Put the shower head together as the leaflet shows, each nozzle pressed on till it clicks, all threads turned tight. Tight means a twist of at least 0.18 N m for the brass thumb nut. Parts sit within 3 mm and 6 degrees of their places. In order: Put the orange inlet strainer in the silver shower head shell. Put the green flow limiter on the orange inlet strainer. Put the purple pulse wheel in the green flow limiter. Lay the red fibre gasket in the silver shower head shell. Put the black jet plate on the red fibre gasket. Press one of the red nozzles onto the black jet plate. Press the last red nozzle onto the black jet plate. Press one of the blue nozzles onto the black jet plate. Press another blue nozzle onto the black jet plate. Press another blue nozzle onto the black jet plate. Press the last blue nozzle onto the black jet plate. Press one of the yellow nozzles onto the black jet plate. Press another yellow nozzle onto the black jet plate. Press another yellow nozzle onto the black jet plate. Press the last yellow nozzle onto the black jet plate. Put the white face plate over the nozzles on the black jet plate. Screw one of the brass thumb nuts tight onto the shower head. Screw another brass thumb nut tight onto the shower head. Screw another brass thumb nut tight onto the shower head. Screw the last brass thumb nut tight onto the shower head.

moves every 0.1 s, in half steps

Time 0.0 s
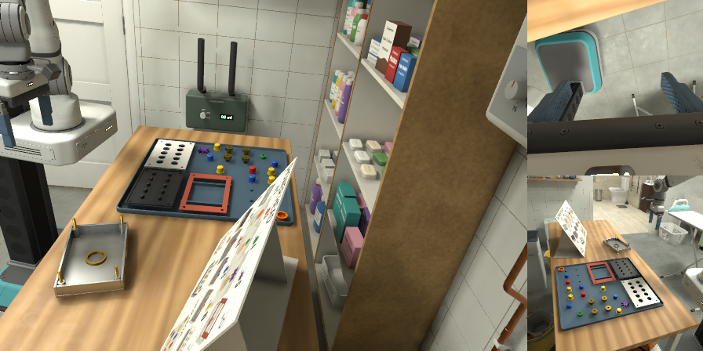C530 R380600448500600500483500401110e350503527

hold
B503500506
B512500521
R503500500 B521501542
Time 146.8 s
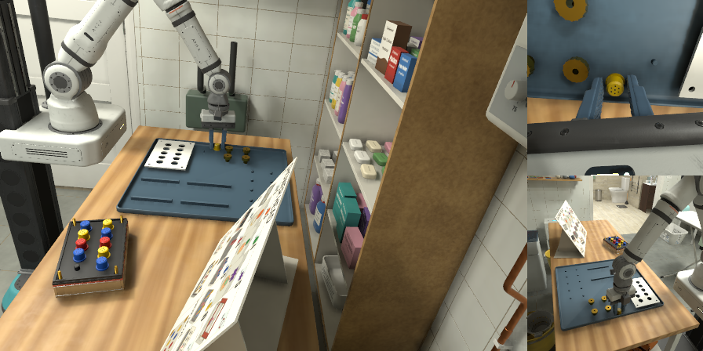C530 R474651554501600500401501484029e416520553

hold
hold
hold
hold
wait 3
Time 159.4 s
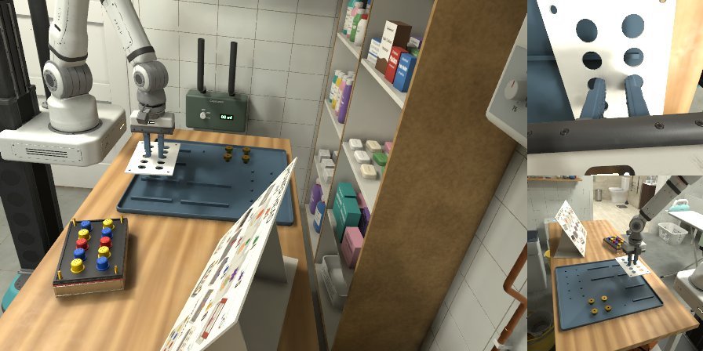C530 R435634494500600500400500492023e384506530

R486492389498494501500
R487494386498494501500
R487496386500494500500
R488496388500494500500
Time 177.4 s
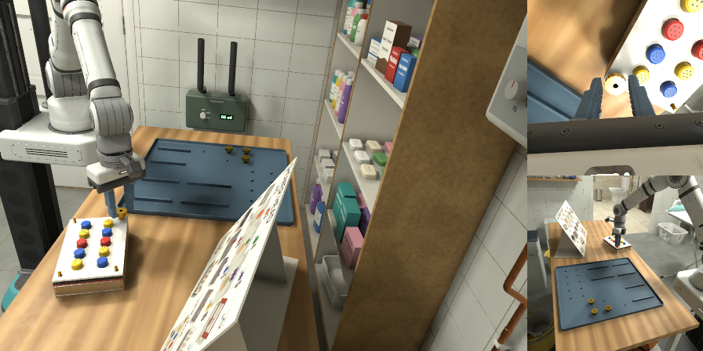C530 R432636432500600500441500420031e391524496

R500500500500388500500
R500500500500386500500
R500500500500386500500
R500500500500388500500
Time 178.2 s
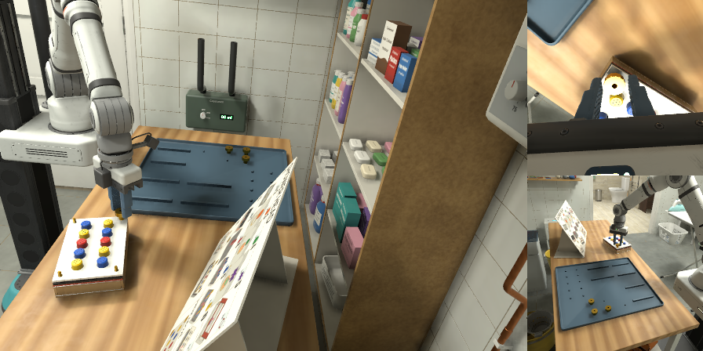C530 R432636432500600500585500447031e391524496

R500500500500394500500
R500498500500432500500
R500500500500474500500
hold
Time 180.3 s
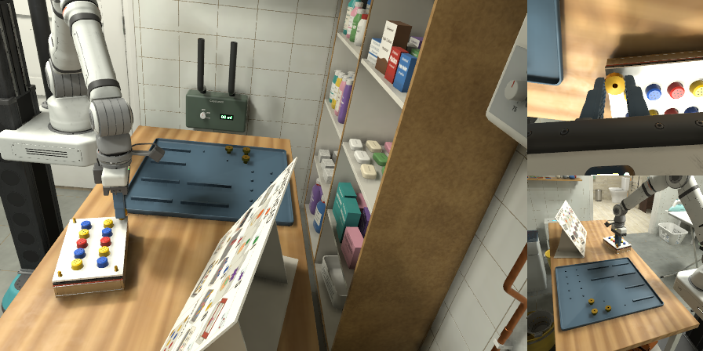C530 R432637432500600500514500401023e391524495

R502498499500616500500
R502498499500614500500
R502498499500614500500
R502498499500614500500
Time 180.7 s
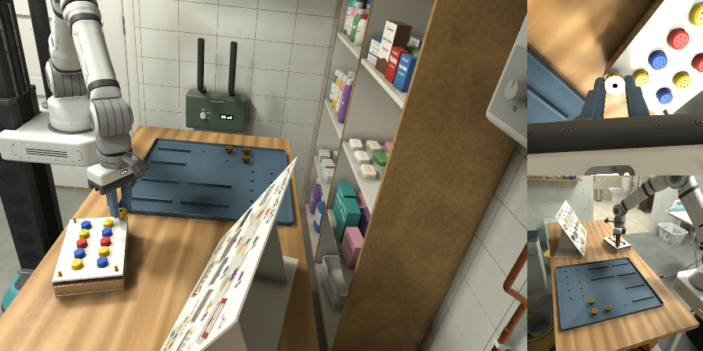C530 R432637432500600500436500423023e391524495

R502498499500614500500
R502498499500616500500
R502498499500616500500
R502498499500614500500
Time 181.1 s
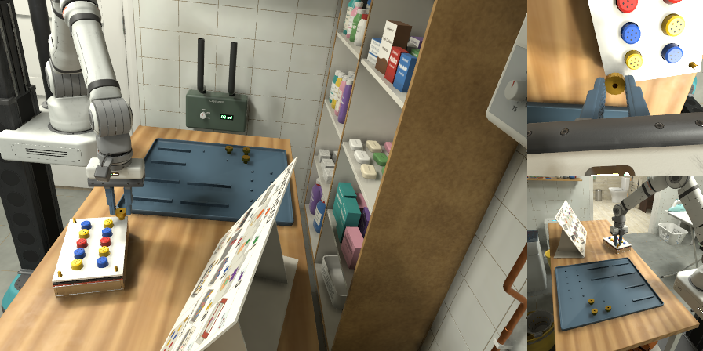C530 R432637432500600500400500494023e391524495

R502498499498614501500
R502498499498614501500
R502498499500614500500
R502498499500614500500
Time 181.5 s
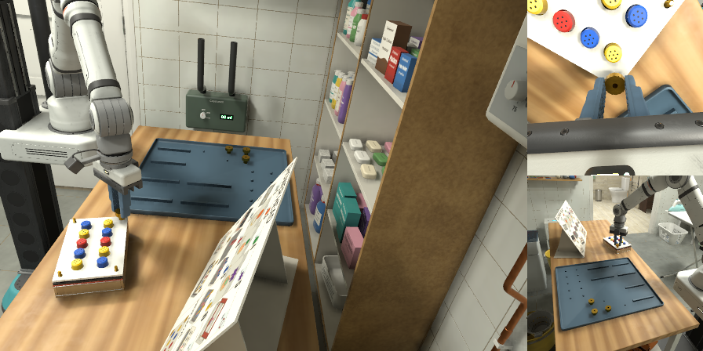C530 R432637432500600500428500569023e391524495

R502498499500616500500
R502498499500614500500
R502498499499614498500
R502498499500614500500
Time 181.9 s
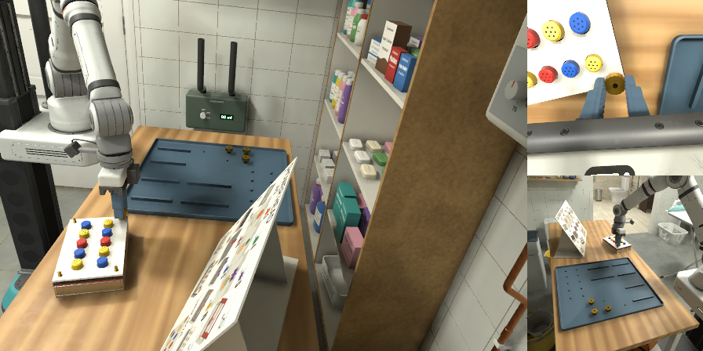C530 R432637432500600500502500600023e391524495

R502498499500614500500
R502498499498614501500
R502498499498606501500
R502498499499568498500
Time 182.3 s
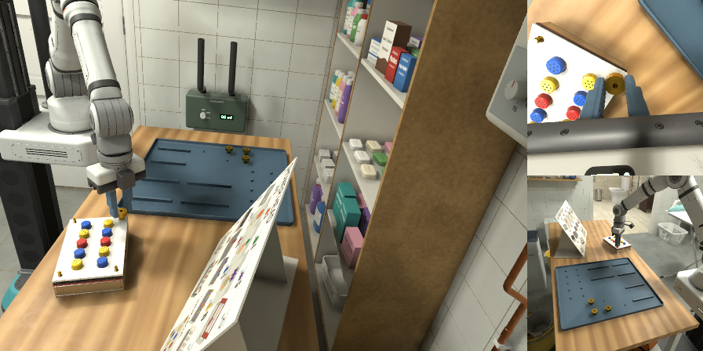C530 R432637432500600501571500570023e391524495

R502498499499526498500
hold
hold
R500498500500500500510
R500498500500500500508
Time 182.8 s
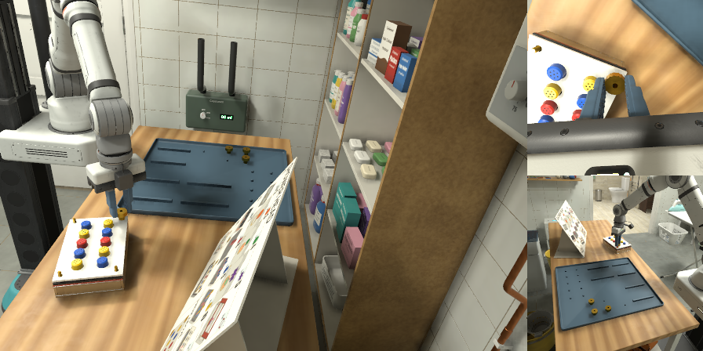C530 R432637432500600500575500566026e391524495

hold
R500498500
R500500500500496500500
R500500500500484500500
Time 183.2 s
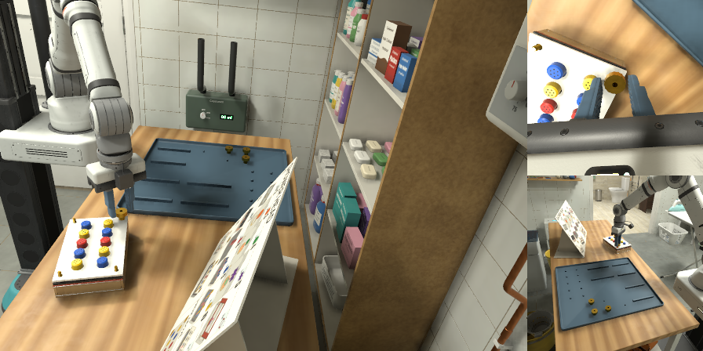C530 R432636432500600500573500568031e391524495

R500500500500464500500
R500500500500432500500
R500500500500404500500
R500500500500390500500
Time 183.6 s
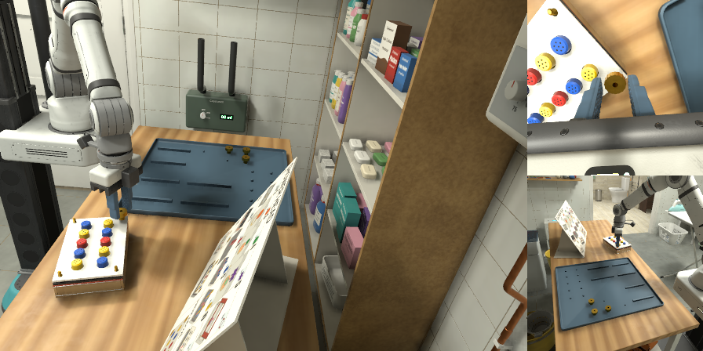C530 R432637432500600500527500596031e391524495

R500500500500386500500
R500498500500386500500
R500498500500388500500
R500500500500388500500
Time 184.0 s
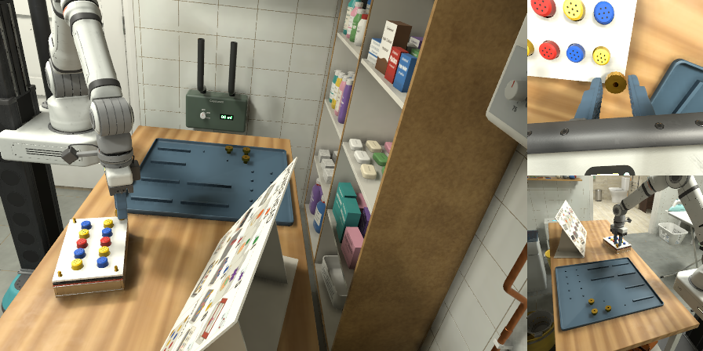C530 R432636432500600500448500585031e391524496

R500500500500386500500
R500500500500386500500
R498500501500388500500
R498500501500388500500
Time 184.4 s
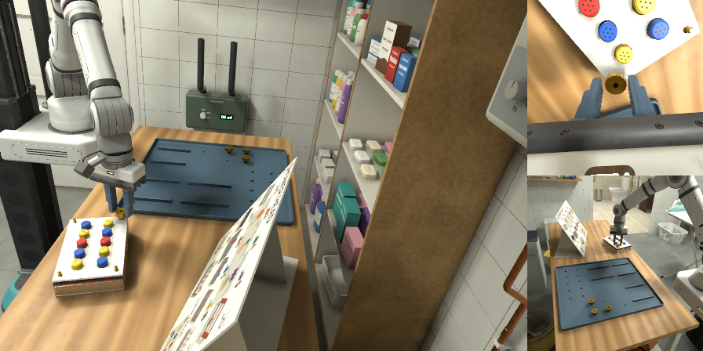C530 R432637432500600500402500520031e391524496

R500500500500386500500
R500500500500386500500
R500500500501388502500
R500498500501388502500
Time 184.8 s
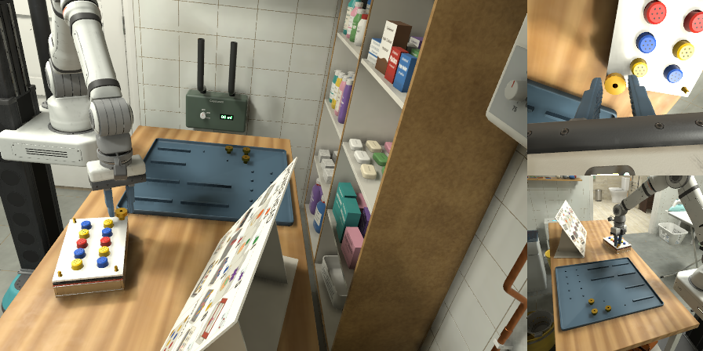C530 R432637432500600500419500442031e391524496

R501500502500386500500
R500500500500386500500
R500500500500388500500
R500500500500388500500
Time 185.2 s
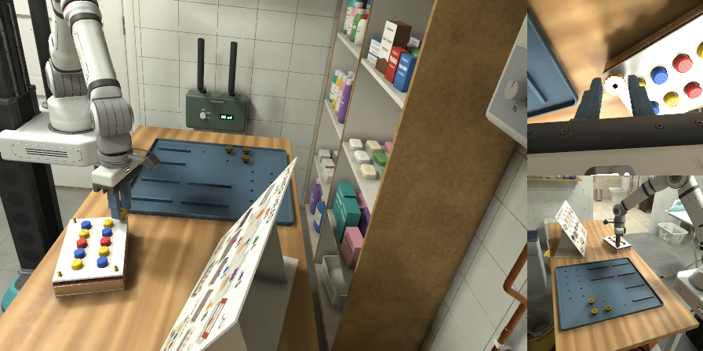C530 R432637432500600500487500401031e391524495

R500500500500386500500
R500498500500386500500
R500498500500388500500
R500500500500388500500
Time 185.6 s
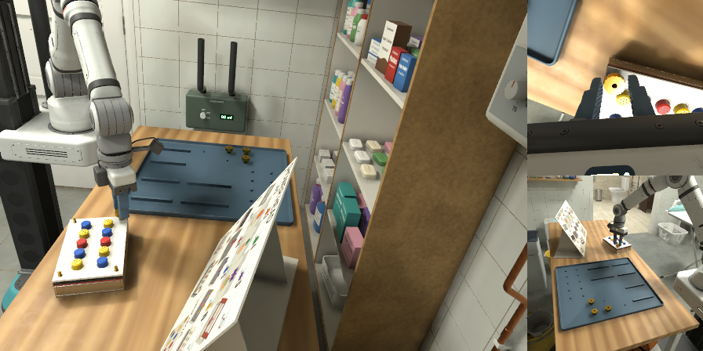C530 R432636432500600500564500423031e391524496

R500500500500386500500
R500500500500386500500
R500500500500394500500
R500500500500434500500
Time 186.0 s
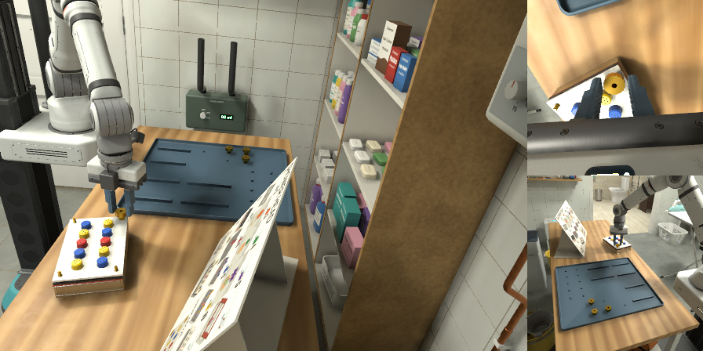C530 R432637432500600500599500490031e391524495

R500500500500474500500
hold
hold
R500498500500502500487
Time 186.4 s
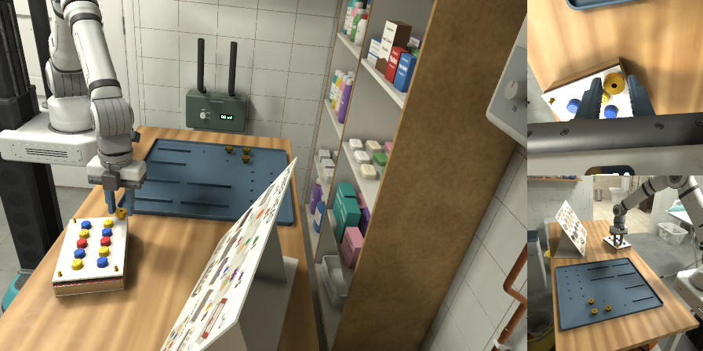C530 R432637432500600500600500495031e391524495

hold
hold
hold
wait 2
R502500499499502498500
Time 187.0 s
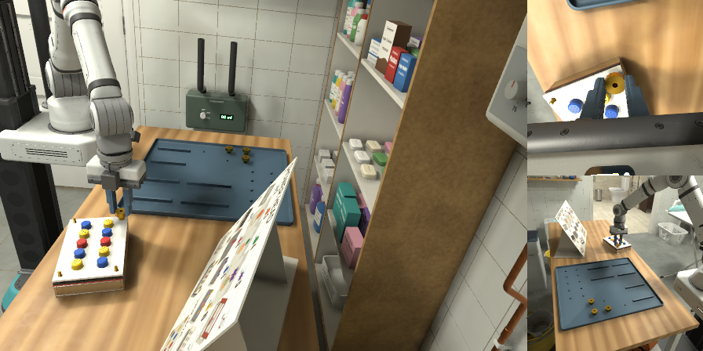C530 R432636432500600500600500494023e391524495

R502500499499516498500
R502500499500536500500
R502502499500568500500
R502502499500596500500
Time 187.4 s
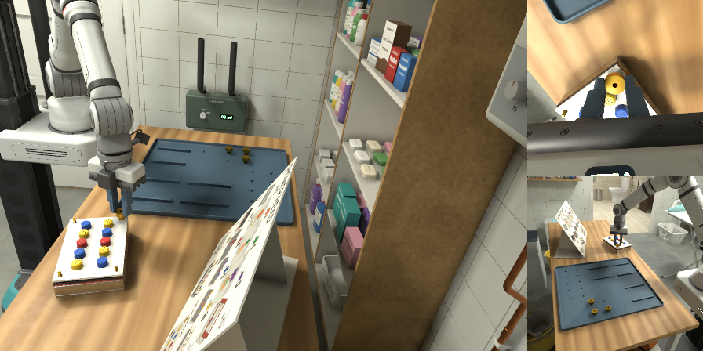C530 R432636432500600500592500460023e391524495

R502500499500612500500
R502500499500614500500
R500500500500614500500
R500500500500614500500
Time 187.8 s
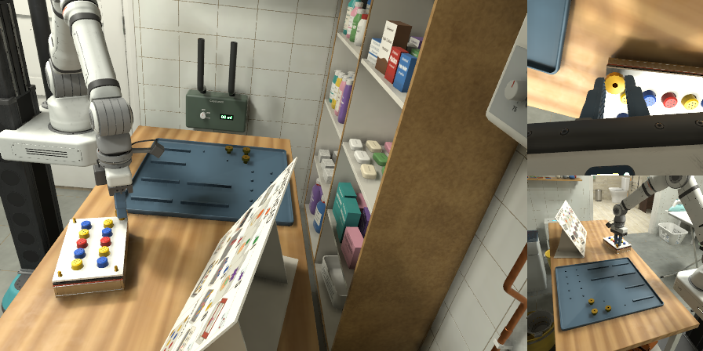C530 R432636432500600500533500406023e391524495

R500500500500614500500
R500500500500614500500
R500500500500614500500
R500500500500614500500
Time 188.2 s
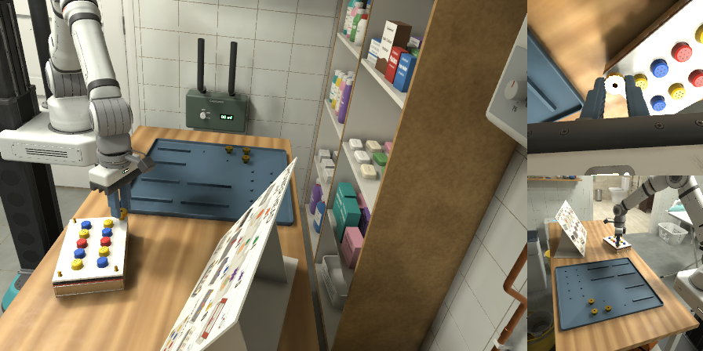C530 R432636432500600500453500412023e391524495

R500500500500614500500
R500500500500612500500
R500500500500612500500
R500500500500614500500
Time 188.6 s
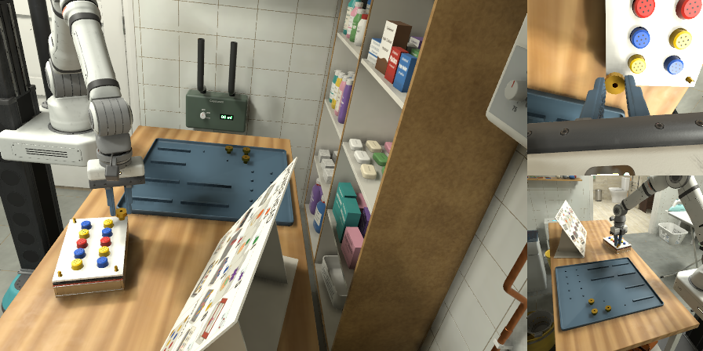C530 R432637432500600500403500474023e391524495

R500500500500614500500
R500500500500612500500
R500500500500612500500
R501500502500614500500
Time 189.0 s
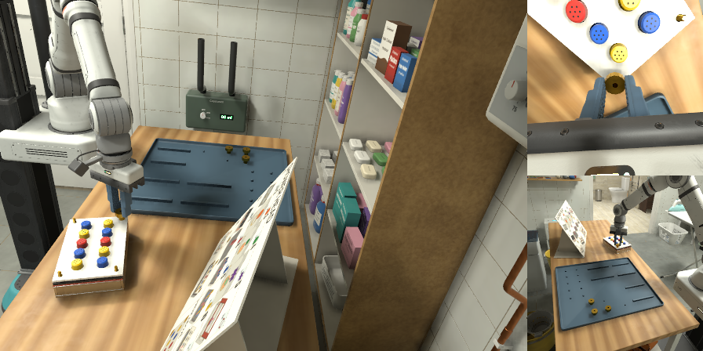C530 R432637432500600500415500553023e391524496

R503500501500614500500
R503500501500614500500
R502500499500614500500
R502500499500612500500
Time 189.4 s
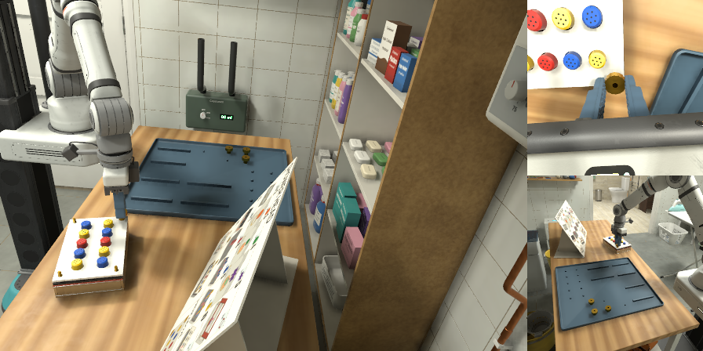C530 R432637432500600500482500598023e391524496

R502500499500612500500
R502500499500614500500
R502500499500614500500
R502500499499606498500
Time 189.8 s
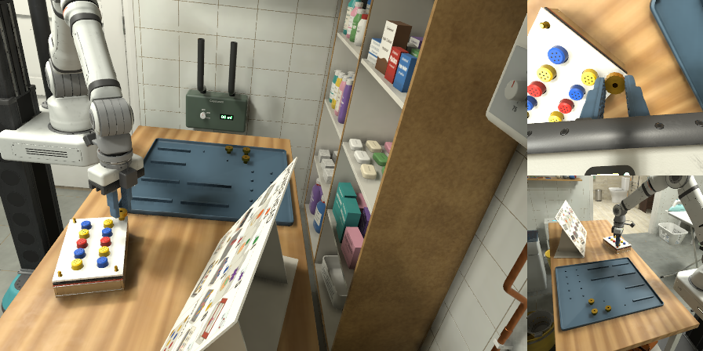C530 R432637432500600500559500580023e391524495

R502500499499568498500
hold
R502500499500504500500
hold
hold
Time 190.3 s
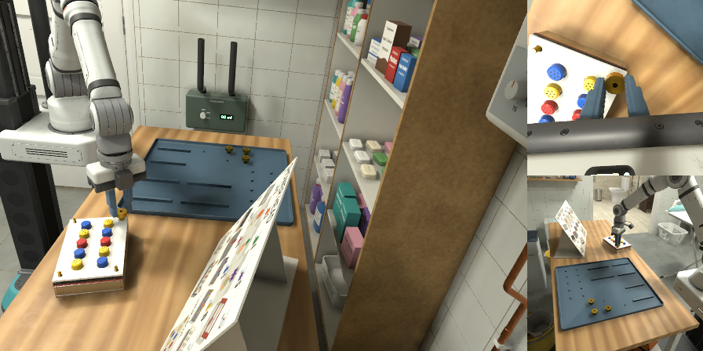C530 R432637432500600500575500566023e391524495

R502500499500498500510
R502500499500498500508
hold
hold
R500498500500498500500
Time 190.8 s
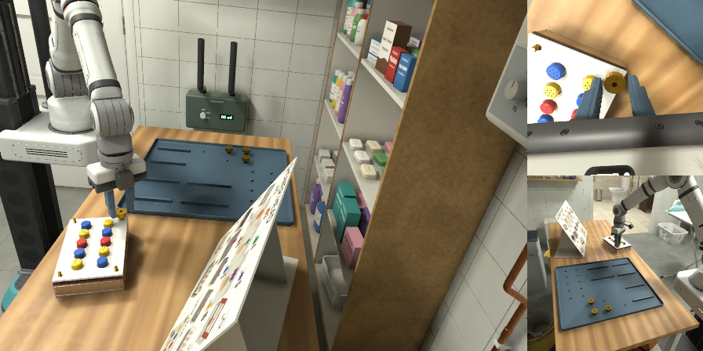C530 R432637432500600500574500567031e391524495

R498498501500484500500
R500500500500464500500
R500500500500432500500
R500500500500404500500
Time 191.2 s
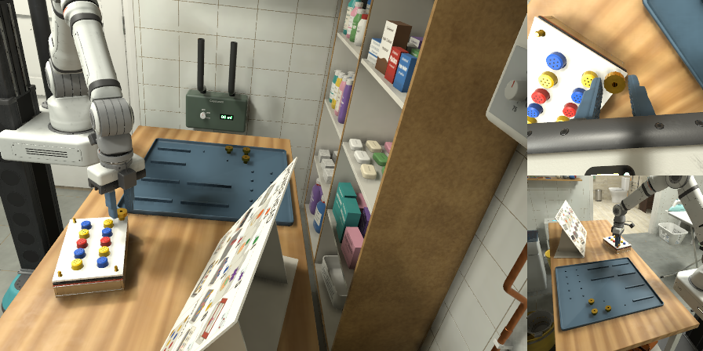C530 R432637432500600500554500584031e391524495

R498500501500390500500
R500500500500386500500
R500500500500386500500
R500500500502388499500
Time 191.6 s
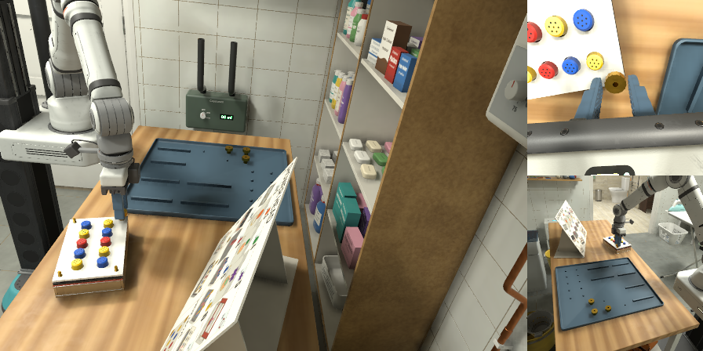C530 R432637432500600500476500597031e391524496

R498500501502388499500
R500500500500386500500
R500498500500386500500
R500498500500388500500
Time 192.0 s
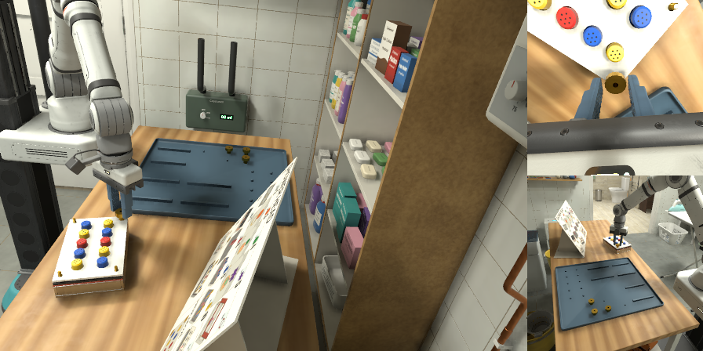C530 R432637432500600500412500548031e391524495

R500500500500388500500
R500500500500386500500
R500500500500386500500
R500500500500388500500
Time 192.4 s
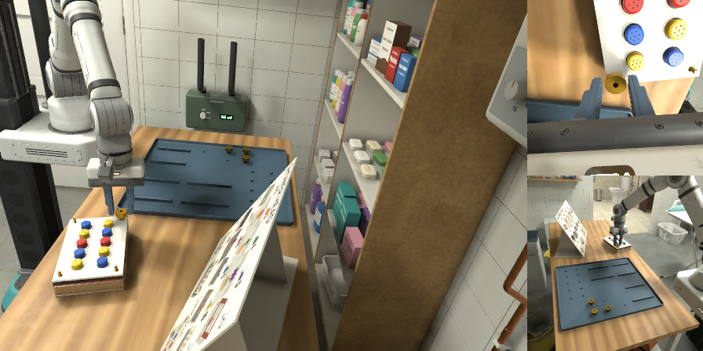C530 R432637432500600500405500469031e391524495

R500500500500388500500
R500500500500386500500
R500500500500386500500
R500500500500388500500
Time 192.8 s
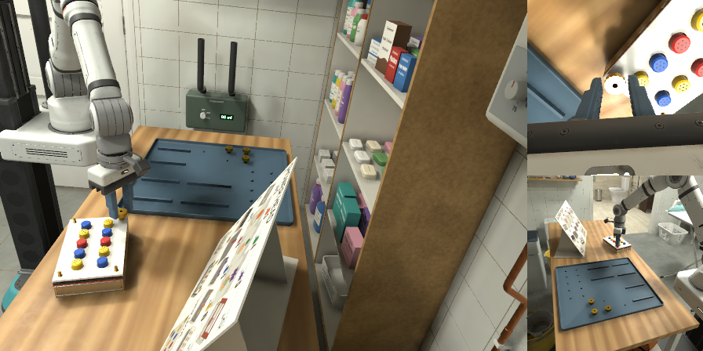C530 R432637432500600500458500409031e391524495

R500498500500388500500
R500498500500386500500
R500500500500386500500
R500500500500386500500
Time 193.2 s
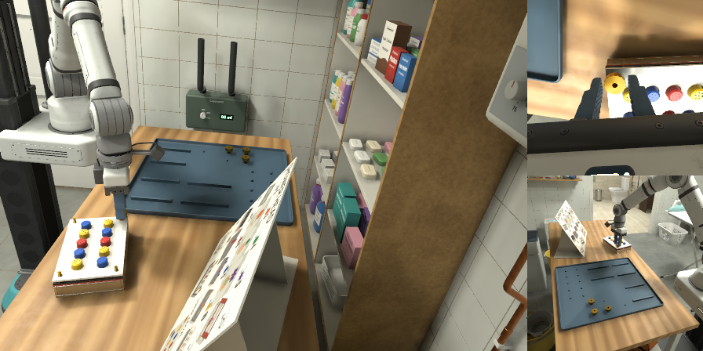C530 R432637432500600500538500408031e391524495

R500500500500388500500
R500498500499388498500
R500500500499386498500
R500500500500394500500
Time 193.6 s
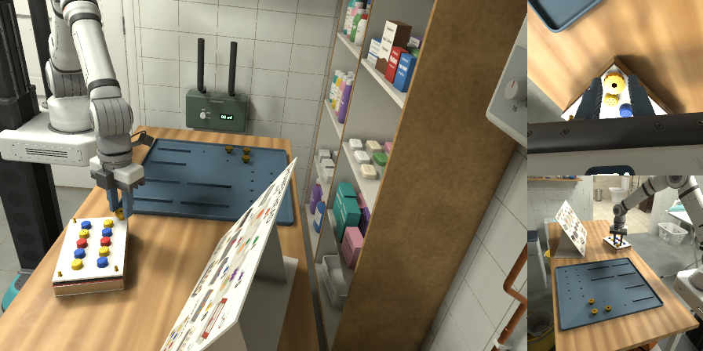C530 R432637432501600500594500465031e391524495

R500500500500432500500
hold
hold
hold
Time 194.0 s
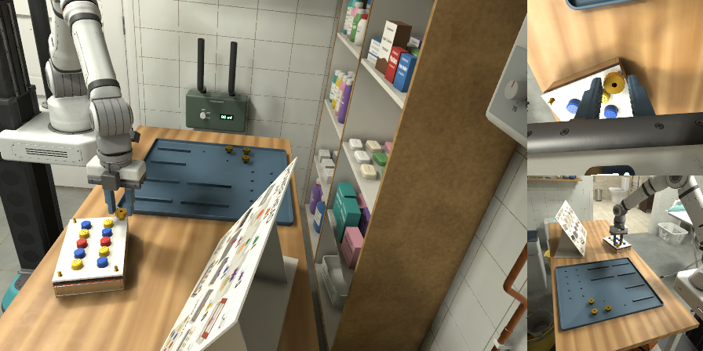C530 R432637432500600500600500495031e391524495

R500500500500500500488
hold
hold
hold
hold
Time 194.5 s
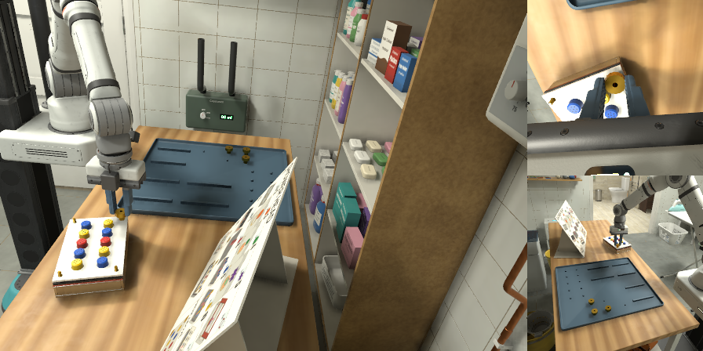C530 R432637432500600500600500495023e391524495

hold
R501500502500504500495
R501502502500516500500
R501502502500536500500
R501504502500568500500
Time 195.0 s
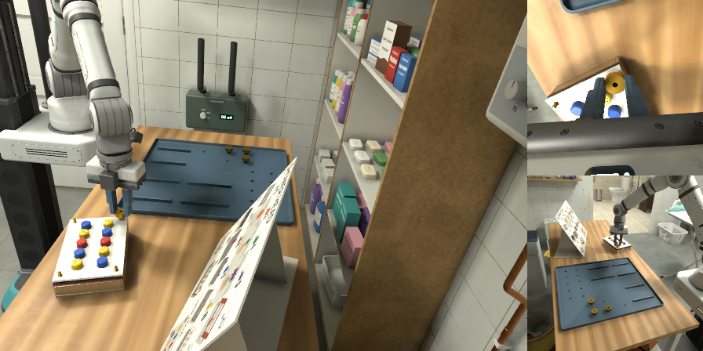C530 R432637432500600500598500482023e391524495

R501504502500596500500
R501504502500612500500
R501504502500614500500
R501502502500614500500
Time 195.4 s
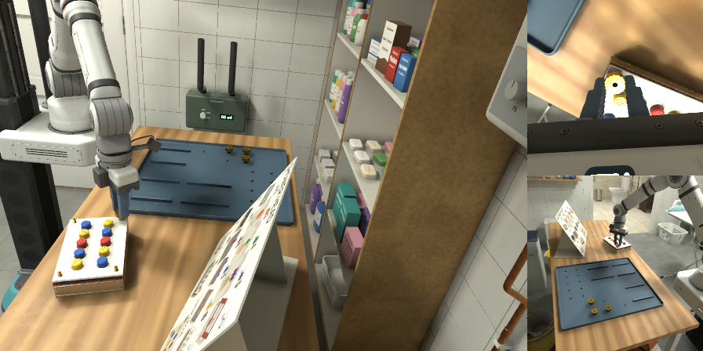C530 R432637432500600500560500420023e391524496

R503502501500614500500
R503502501500614500500
R503502501500614500500
R502502499500616500500
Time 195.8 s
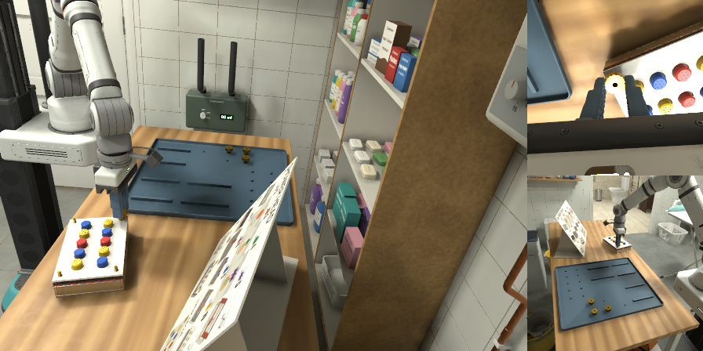C530 R432637432500600500483500401023e391524496

R502502499499616498500
R502502499499614498500
R502502499500614500500
R502502499500614500500
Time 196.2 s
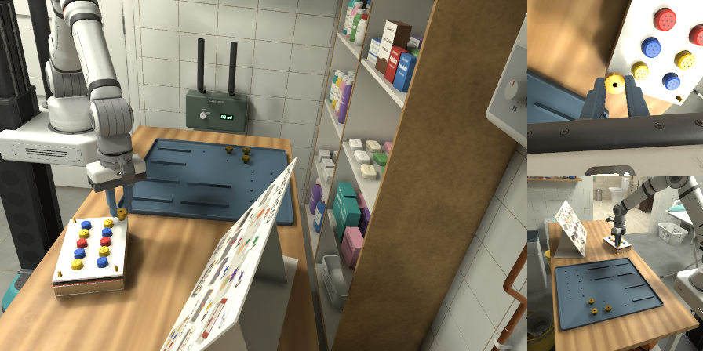C530 R432637432500600500416500446023e391524495

R502502499499614498500
R502502499499614498500
R502502499499614498500
R500502500500614500500
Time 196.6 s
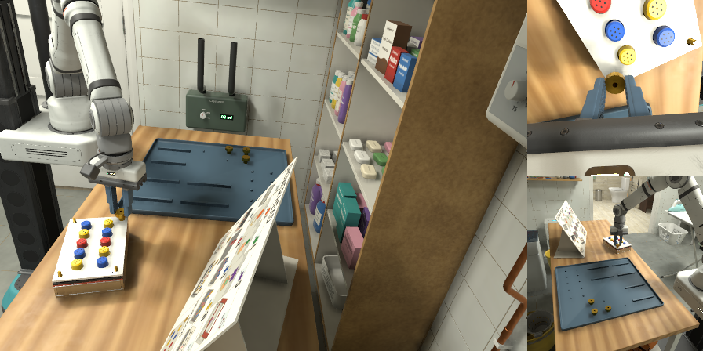C530 R432637432500600500403500525023e391524495

R500502500500614500500
R500502500499614498500
R500502500499614498500
R500502500500614500500
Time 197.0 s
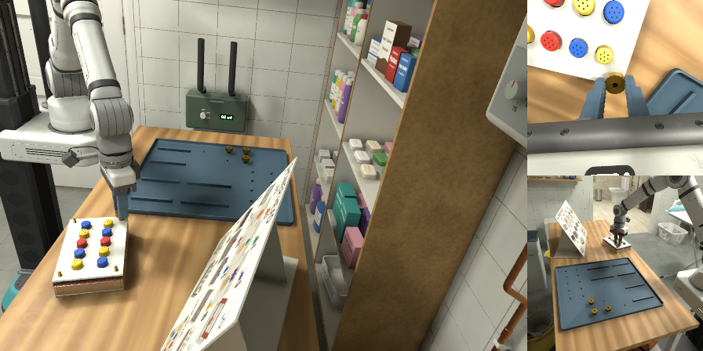C530 R432637432500600500453500588023e391524495

R500502500500614500500
R500502500500612500500
R500502500500612500500
R500502500500614500500
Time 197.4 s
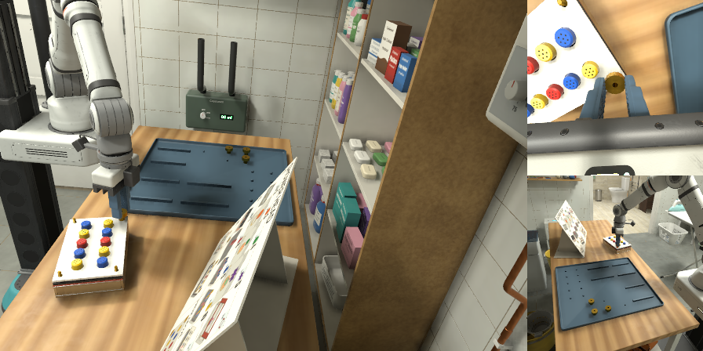C530 R432637432500600500532500595023e391524495

R500502500500606500500
R500502500500568500500
hold
R500502500500504500500
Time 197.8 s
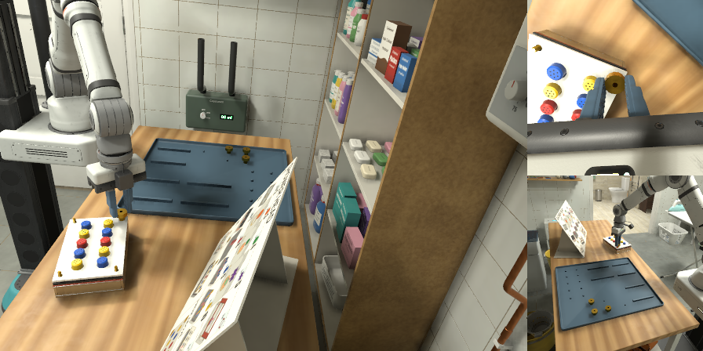C530 R432637432500600500574500567023e391524495

hold
R500502500500500500510
R500502500500500500508
hold
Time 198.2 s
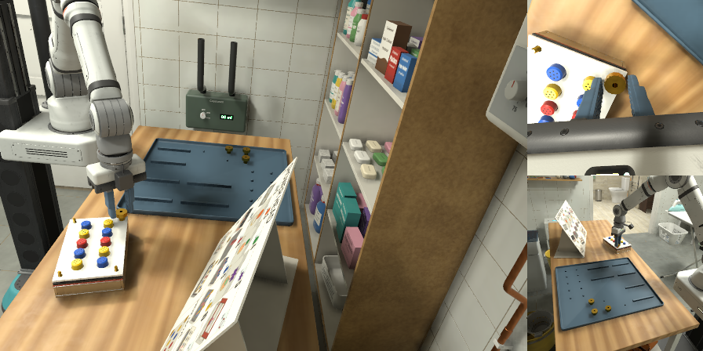C530 R432637432500600500575500566031e391524495

hold
R500498500500496500500
R500498500500482500500
R500498500500464500500
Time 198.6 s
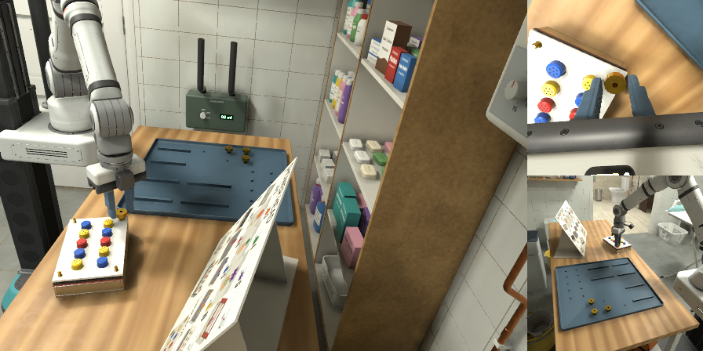C530 R432637432500600500569500573031e391524495

R500500500500432500500
R500500500500402500500
R500500500500388500500
R500500500500386500500
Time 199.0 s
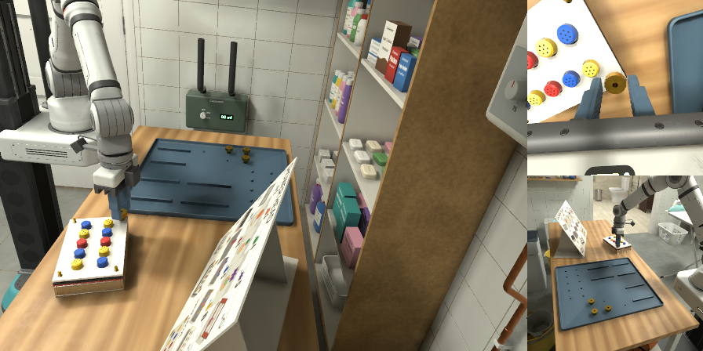C530 R432637432500600500506500600031e391524495

R500500500500386500500
R500500500500386500500
R500500500500386500500
R500500500502386499500
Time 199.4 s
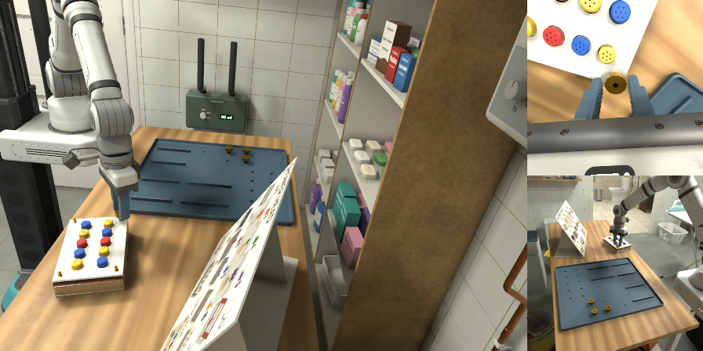C530 R432637432500600500430500572031e391524495

R500500500502386499500
R500500500500386500500
R500498500500386500500
R501498502500386500500
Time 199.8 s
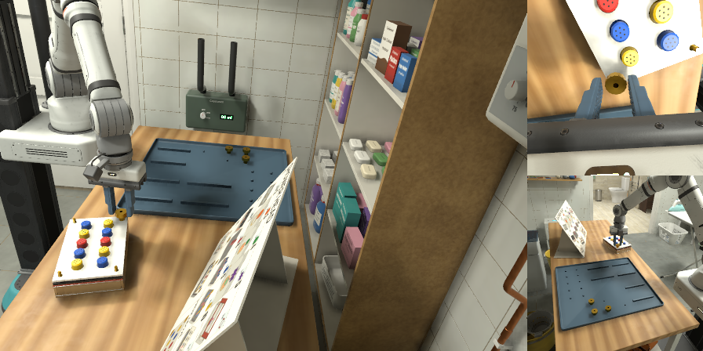C530 R432637432500600500400500497031e391524495

R500500500500386500500
R500500500500386500500
R500500500500386500500
R500500500500386500500
